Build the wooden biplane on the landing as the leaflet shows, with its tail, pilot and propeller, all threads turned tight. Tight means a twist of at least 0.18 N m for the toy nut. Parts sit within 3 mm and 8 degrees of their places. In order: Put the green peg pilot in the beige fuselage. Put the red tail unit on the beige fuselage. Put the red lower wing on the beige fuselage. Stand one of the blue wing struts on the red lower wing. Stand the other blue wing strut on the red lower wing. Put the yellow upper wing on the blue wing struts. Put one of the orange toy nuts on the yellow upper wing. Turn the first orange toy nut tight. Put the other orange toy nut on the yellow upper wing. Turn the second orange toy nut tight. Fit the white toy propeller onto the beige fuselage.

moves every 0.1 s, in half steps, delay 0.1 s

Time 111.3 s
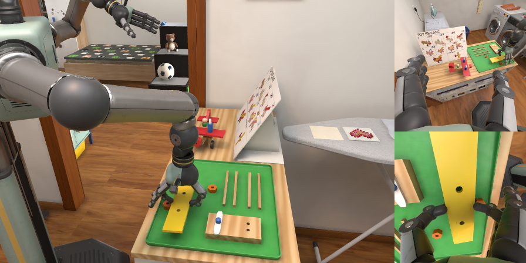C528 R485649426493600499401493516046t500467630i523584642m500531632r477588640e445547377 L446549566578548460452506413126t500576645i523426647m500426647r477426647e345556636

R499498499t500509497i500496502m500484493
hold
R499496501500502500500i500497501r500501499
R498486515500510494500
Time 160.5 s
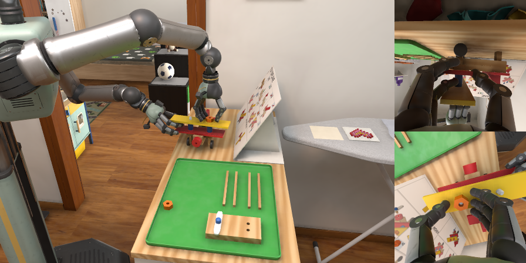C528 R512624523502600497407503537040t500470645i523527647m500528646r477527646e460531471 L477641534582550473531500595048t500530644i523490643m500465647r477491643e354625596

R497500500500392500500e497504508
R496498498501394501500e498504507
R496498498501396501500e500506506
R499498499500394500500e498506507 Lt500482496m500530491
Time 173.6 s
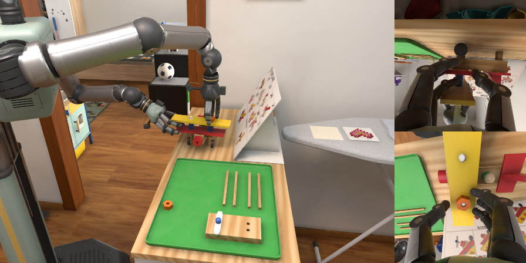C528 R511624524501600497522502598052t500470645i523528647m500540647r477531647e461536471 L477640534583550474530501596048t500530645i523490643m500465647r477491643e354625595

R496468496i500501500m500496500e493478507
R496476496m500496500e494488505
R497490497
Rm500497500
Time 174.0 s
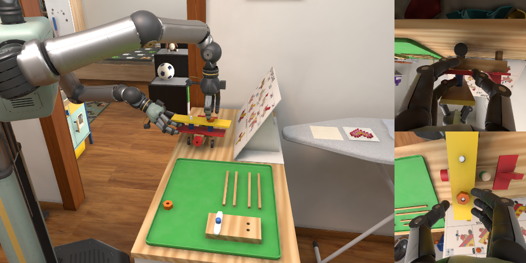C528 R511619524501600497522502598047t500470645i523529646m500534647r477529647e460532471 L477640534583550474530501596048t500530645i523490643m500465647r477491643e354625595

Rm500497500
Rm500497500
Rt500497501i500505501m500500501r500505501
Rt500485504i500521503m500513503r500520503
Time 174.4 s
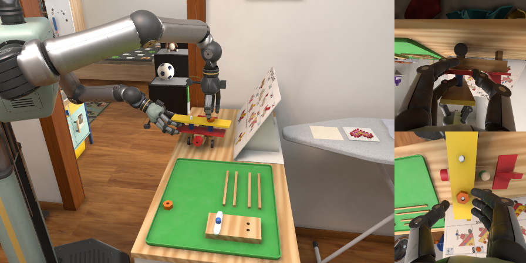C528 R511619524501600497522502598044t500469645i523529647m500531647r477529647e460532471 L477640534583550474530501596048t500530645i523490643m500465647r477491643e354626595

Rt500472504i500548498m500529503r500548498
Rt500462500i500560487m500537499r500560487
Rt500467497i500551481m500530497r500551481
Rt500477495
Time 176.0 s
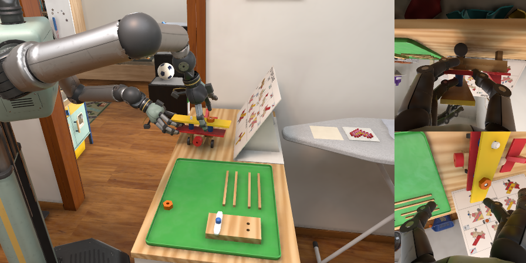C528 R507616503537591518517475595093t500442645i523602629m500552646r477598633e465528424 L477640534583550474530501595048t500530645i523490643m500465647r477491643e354625595

R472506408510502466500t500508500m500489500
R465512401505504468500t500508500m500489500
R461516400500504473500t500509500m500488500e462524409
R458522399494504484500t500509500m500488500e462520424
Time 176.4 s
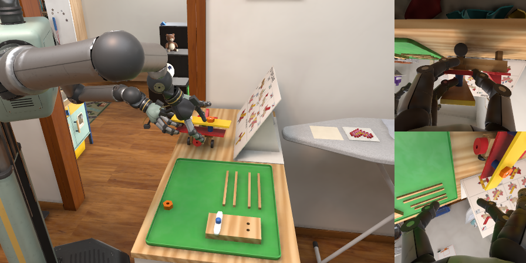C528 R501617483558579522511466593072t500450645i523602629m500539647r477598633e459533400 L477640534583550474530501595048t500530645i523490643m500465647r477491643e354625595

R458526405489506494500t500509500m500489500e465516439
R458530408486506505500t500509500m500495500
R457534409482504516500t500509500m500496500
R456536415482504528500t500510500
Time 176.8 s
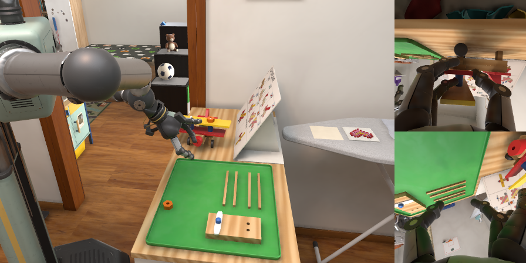C528 R492624462559579514514473595052t500459645i523602629m500528647r477598633e450537384 L477640534583550474530501595048t500530645i523490643m500465647r477491643e354625595

R459534426485504533500t500511500
R464532438487504536500t500503500m500493499r500504496
R467530446490502536500t500510498i500498502m500482495r500502498
R469530452493502537500t500502500i500501500m500501500r500505496e488500487
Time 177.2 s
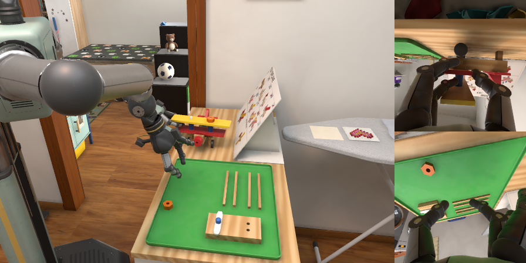C528 R483632446538592504521488597038t500468645i523602629m500524646r477598633e444539376 L477640534583550474530501596048t500530645i523490643m500465647r477491643e354625595

R471532454494500538500t500503500r500504496
R475528461496500534500
R477528467497500530500r500504496
R483522475499500525500r500504496
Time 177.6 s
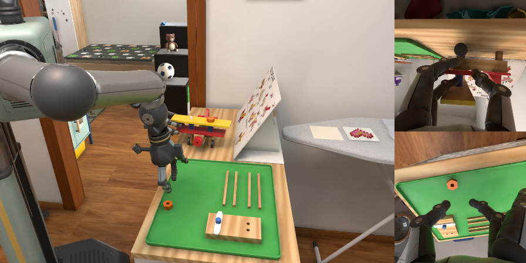C528 R477639437512599500523497597037t500471645i523603629m500525646r477598633e441541374 L478640534583550474530501596048t500530645i523490643m500465647r477491643e354625595

R488516484499500520500r500506494
R492510491500500511500r500504496
R494504497
hold
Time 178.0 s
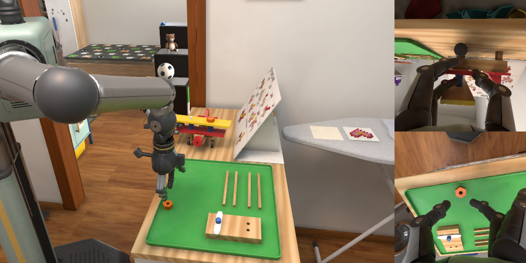C528 R474642433500600500523500597037t500472645i523603629m500526646r477598633e442542374 L478640534583550474530501596048t500530645i523490643m500465647r477491643e354625595

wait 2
Rr500504496
R499498501
R498498504
hold
Rr500504496
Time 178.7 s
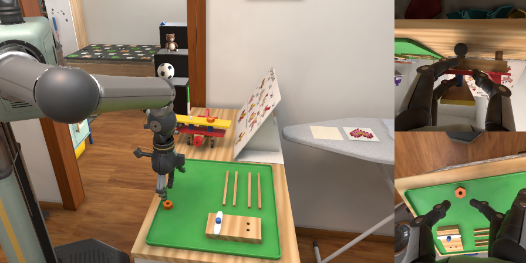C528 R474642434500600500523500597037t500472645i523603629m500526646r477597634e442542374 L478640534583550474530501596048t500530645i523490643m500465647r477491643e354625595

hold
hold
R499516501500508500500
R497534503497514500500r500504497
R497544503497514500500
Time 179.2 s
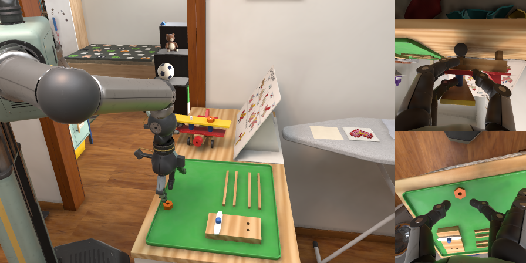C528 R474645434500600500527500596037t500472645i523603629m500526646r477597634e443543374 L477640534583550474530501596048t500530645i523490643m500465647r477491643e354625595

R497544503497510500500t500502500m500499500r500505495
R496538501500506500500t500505500m500496500
R497528500e505522506
R497514500t500505500m500496500e503514503
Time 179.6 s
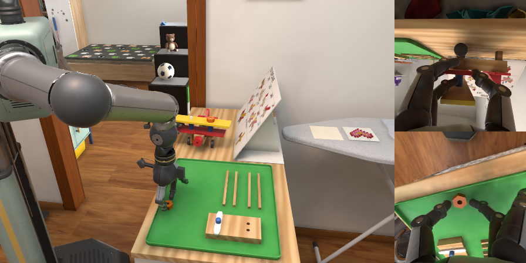C528 R474654434499600498533502594033t500474645i523603629m500524646r477599633e446546377 L478640534583550474530501596048t500530645i523490643m500465647r477491643e354625595

R497504500t500501500m500499500e501506501
Rt500504499i500498501m500495499r500503497e501502501
Rt500507498i500496504m500490497r500501500
Rt500509497i500494505m500487496r500497502
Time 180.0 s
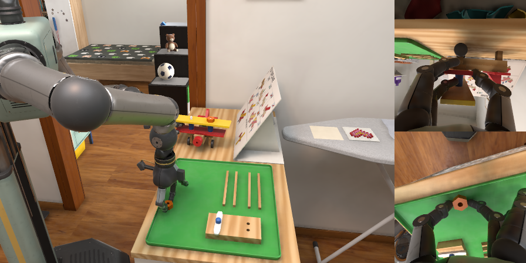C528 R474655434500600498533502594026t500477645i523601630m500521646r477598633e446548377 L478640534583550474530501596048t500530645i523490643m500465647r477491643e354625595

Rt500508498i500494505r500495504
Ri500494505r500494505
Ri500494505r500493505
R497496500i500493505r500495503
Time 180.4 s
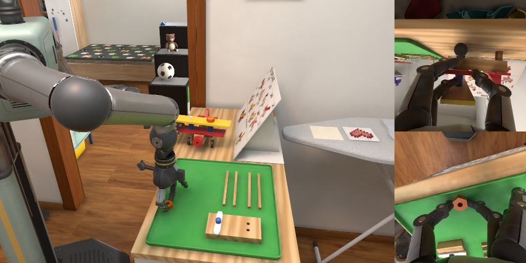C528 R474655434500600498533502594024t500478644i523595635m500520646r477593637e446548377 L477640534583550474530501596048t500530645i523490643m500465647r477491643e354625595

R497478500r500497502
R499458501499500499500r500496502
R500444508500498492500i500496502r500495503
R501438518501496483500
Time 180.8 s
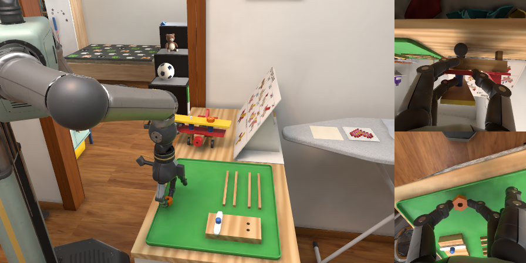C528 R474650434501600498533501594023t500479644i523589640m500520646r477587641e445546376 L478640534583550474530501596048t500530645i523490643m500465647r477491643e354625595

R504434540499494476500i500496502r500496502
R510434564503492470500i500495503
R515440581507490469500
R518448587507490472500i500496502r500497501e535468544
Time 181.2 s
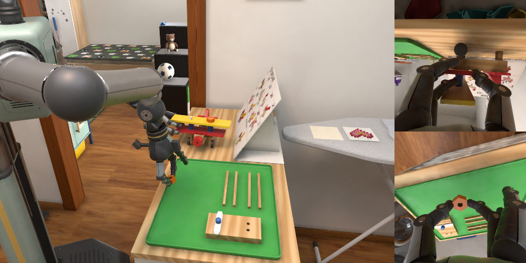C528 R477636445520598501527493596023t500479644i523584643m500520646r477582643e445542377 L478640534583550474530501596048t500530645i523490643m500465647r477491643e354625595

R518452590508490476500e539468554
R518456593511488479500r500497501e536472557
R516462594510488485500
R519464594509490492500i500498500r500498501
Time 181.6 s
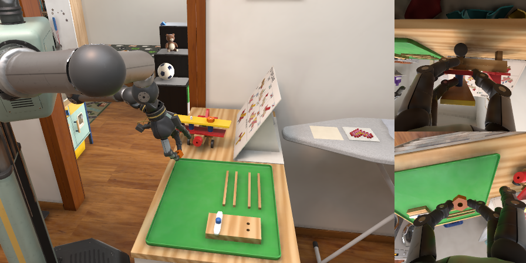C528 R482626465536593509517483597023t500479644i523580644m500520646r477579644e452536387 L478640534583550474530501596048t500530645i523490643m500465647r477491643e354625595

R521466596507490499500
R519470597506488503500
R520474598501488507500
R520476598498490513500e528478594
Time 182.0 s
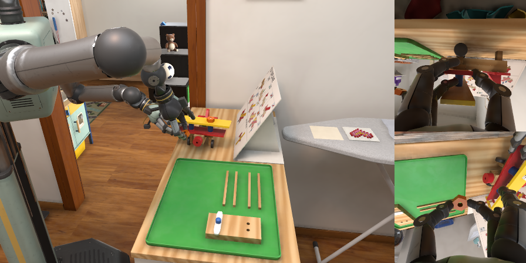C528 R487619486535592516509479597023t500479644i523578644m500520646r477578645e460532402 L478640534583550474530501596048t500530645i523490643m500465647r477491643e354625595

R519478603495490518500e524478608
R520484601491488522500e520484615
R520490601488488525500e514490632
R518496598486490526500e499482646
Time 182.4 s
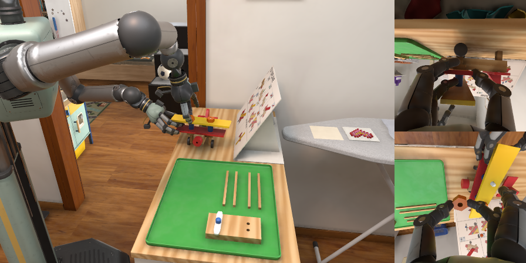C528 R492616508520597513504486599023t500479644i523578644m500520646r477577645e465527425 L478640534583550474530501596048t500530645i523490643m500465647r477491643e354625595

R514500585486492524500e489488644
R513502570487494518500
R507508551490494515500
R503510535493496510500e479510583
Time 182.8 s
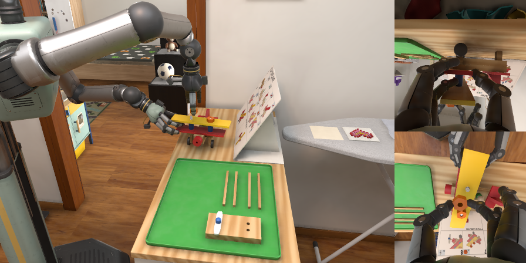C528 R495616526503600502500498600023t500479644i523578644m500520646r477577645e464525455 L477640534583550474530501595048t500530645i523490643m500465647r477491643e354625595

R501506516
R500500503500500500500
hold
hold
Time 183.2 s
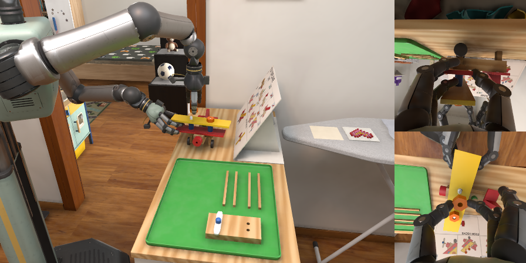C528 R496617530500600500499500600023t500479644i523578644m500520646r477577645e461526465 L477640534583550474530501595048t500530645i523490643m500465647r477491643e354625595

hold
hold
R497498494
hold
hold
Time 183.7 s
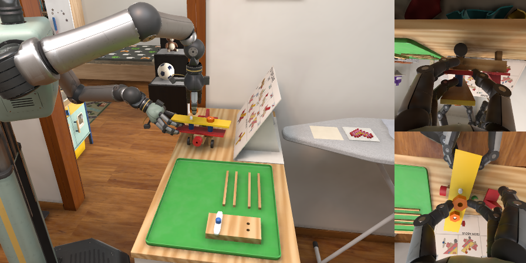C528 R496618529500600500499500600023t500479644i523578644m500520646r477577645e461526465 L477640534583550474530501595048t500530645i523490643m500465647r477491643e354625595

hold
R486504499497500500500
R476510501496500501500
R480514502496500501500
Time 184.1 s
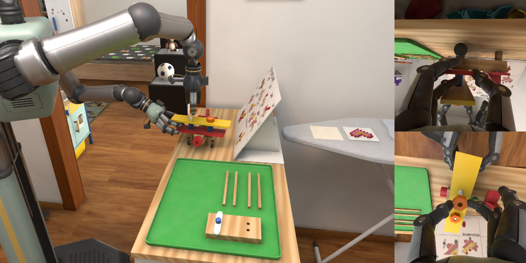C528 R494618529500600499499501600023t500479644i523578644m500520646r477577645e461526465 L477640534583550474530501595048t500530645i523490643m500465647r477491643e354625595

R489514500
R493510498
R497502497
hold
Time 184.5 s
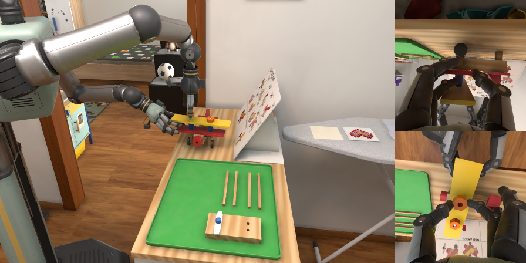C528 R492621530500600497499503600023t500479644i523578644m500520646r477577645e461528467 L477640534583550474530501595048t500530645i523490643m500465647r477491643e354625595

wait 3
R499502499
R499506499
R497508497
R499508496
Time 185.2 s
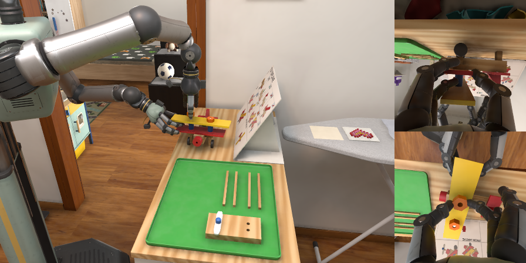C528 R492622530500600497499503600023t500479644i523578644m500520646r477577645e461529467 L477640534583550474530501595048t500530645i523490643m500465647r477491643e354625595

R499510496
R497506497
hold
hold
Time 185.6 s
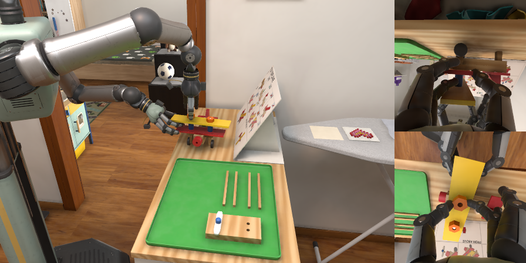C528 R492624530500600497499503600023t500479644i523578644m500520646r477577645e461530467 L477640534582550474530501595048t500530645i523490643m500465647r477491643e354625595

R497502497i500499501m500491498
Rt500503499i500500501m500496499
Rt500499500i500500499m500501500
Ri500500499
Rt500499500m500501500
R497498497t500499500i500501500
Rt500497500i500502500m500502500r500502499
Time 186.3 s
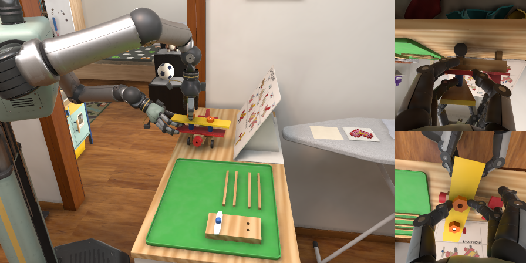C528 R492624530500600497499503600027t500477644i523578644m500521646r477577645e461530467 L477640534583550474530501595048t500530645i523490643m500465647r477491643e354625595

R497494497t500494500i500507497m500505500r500507497
R499478499i500514492r500514492
R499464499i500516490r500514492
R497472497i500515490m500502500r500513491
Ri500511492r500512491
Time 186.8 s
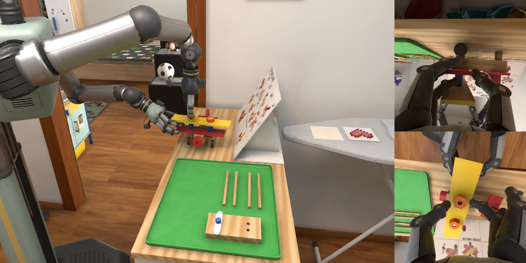C528 R492620530500600497499503600037t500472645i523590638m500526646r477589639e461528467 L477640534583550474530501595048t500530645i523490643m500465647r477491643e354625595

Rr500509493
Ri500504497r500506495
Rm500501501
Rt500493503i500497503m500507503r500498502
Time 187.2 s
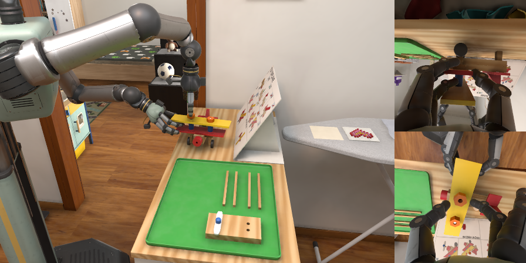C528 R492619530500600497499503600038t500471645i523601630m500527646r477601631e461527467 L477640534583550474530501595048t500530645i523490643m500465647r477491643e354625595

Rt500478505i500487510m500522504r500488509
Rt500463503i500481513m500532502r500479514
Rt500464499i500477513m500538498r500476514
Rt500471496i500482509
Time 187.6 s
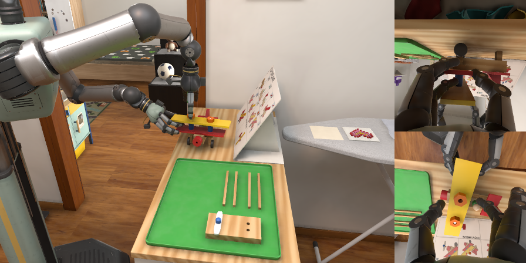C528 R492619530500600497499503600075t500454649i523592638m500546650r477591638e461527467 L477640534583550474530501595048t500530645i523490643m500465647r477491643e354625595

Rt500482495m500516496
Rm500506498
Rt500496498
R499498499501492499500t500500499i500498500m500499500r500497500
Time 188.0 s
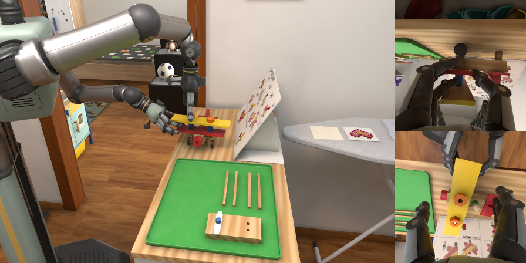C528 R492619530500600497499503600126t500426646i523574647m500573647r477575646e461527467 L477640534583550474530501595048t500530645i523490643m500465647r477491643e354625595

R499498499503454500500t500504500i500495500m500494500r500494500
R500498497503414500500t500507500i500492500m500491500r500491500e488476511
R499498499503396500500t500510500i500490500m500490500r500490500
R496498498503394500500t500510500i500490500m500490500r500490500
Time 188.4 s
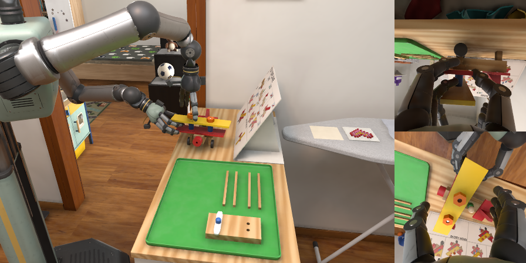C528 R493619530500600498466502594121t500429645i523569647m500567647r477568647e460524467 L477640534583550474530501595048t500530645i523490643m500465647r477491643e354625595

R497498500503392500500t500508500i500489500m500490500r500490500
R499498499503396500500t500507500i500489500m500489500r500490500
R499500499501396501500t500506500i500489500m500489500r500489500e490490512
R499498499503394500500t500507500i500489500m500489500r500489500e495498510
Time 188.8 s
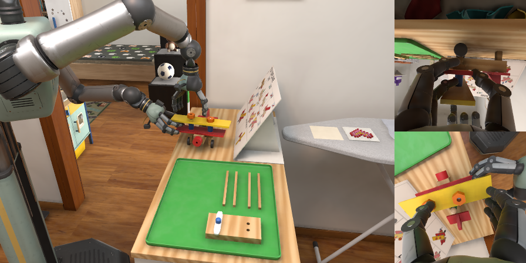C528 R493619530500600498408501540098t500439646i523555647m500555647r477556647e457519469 L477640534583550474530501595048t500530645i523490643m500465647r477491643e354625595

R499498499503392500500t500507500i500489500m500489500r500489500e500504506
R499498499503394500500t500508499i500489500m500489500r500489500e503508503
R497498500503394500500t500509499i500489500m500488500r500488500e501506504
R497498500503392500500t500510500i500489500m500488500r500488500e498502504
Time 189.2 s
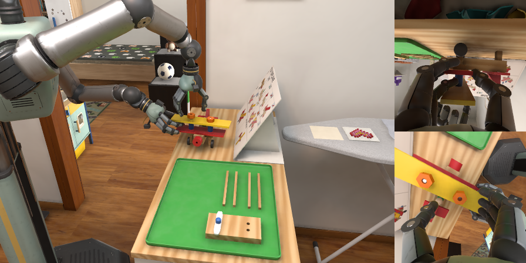C528 R493619530500600498408499462078t500447646i523542647m500542647r477543647e456519470 L477640534583550474530501595048t500530645i523490643m500465647r477491643e354625595

R496498498503394500500t500510500i500489500m500489500r500489500e498502504
R496500498503392500500t500510500i500495500m500495500r500495500e498502504
R497498497503394500500t500510500i500495500m500496500r500496500e498502504
R497498497503402500500t500510500e498500504
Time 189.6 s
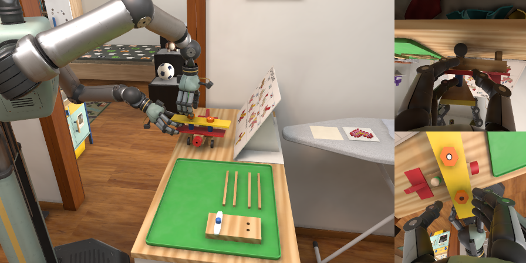C528 R492619531500600498465498406055t500457645i523531647m500530647r477531647e456518470 L477640534583550474530501595048t500530645i523490643m500465647r477491643e354625595

R497498497501440501500i500499500m500499500r500499500
R497498497500478500500t500503499i500497499m500498499r500497499
Rt500501500i500499500m500500499r500499500
Rt500504500
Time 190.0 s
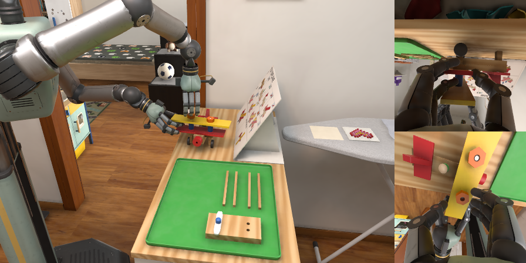C528 R492619531500600498511498401045t500466645i523528647m500528647r477529647e455517470 L477640534583550474530501595048t500530645i523490643m500465647r477491643e354625595

R497498497501500501500t500504500i500499500m500499500r500499500
Rt500508498i500497499m500497500r500496499
Rt500502500i500501500m500500501r500500499
Ri500501500r500501500
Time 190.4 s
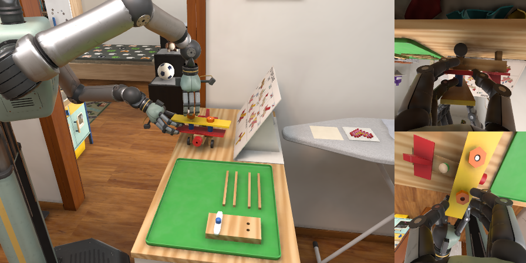C528 R492619531500600498511498401040t500470645i523527647m500527646r477527647e456517470 L477640534583550474530501595048t500530645i523490643m500465647r477491643e354625595

Rm500502500
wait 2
R499500496
R499508496
R499516496t500502500i500498500m500499500r500499500
